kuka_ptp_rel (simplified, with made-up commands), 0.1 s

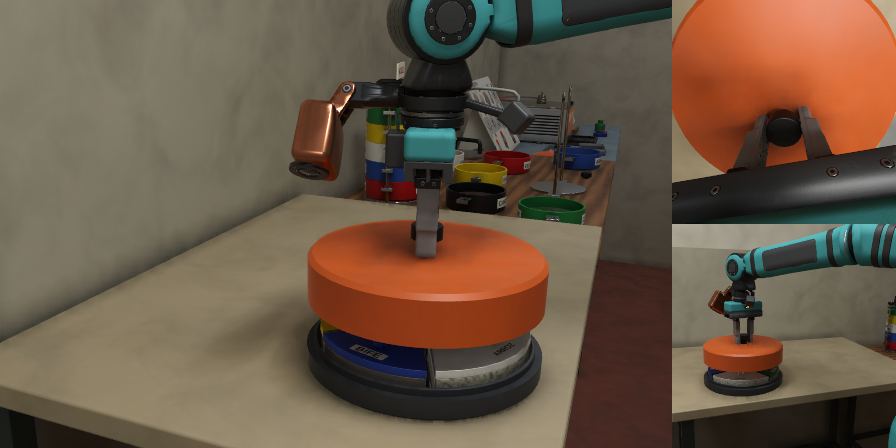R joints -38 -6 106 0 80 18, 482 332 139, 0 -1 -100, -35 94 -1, 33. Camera 222 979 354, 48 -83 -28, -87 -50 1

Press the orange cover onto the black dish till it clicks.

PTP_REL {A1 0.00, A2 0.08, A3 0.64, A4 0.00, A5 -0.71, A6 0.00}
GRIP(0.0)
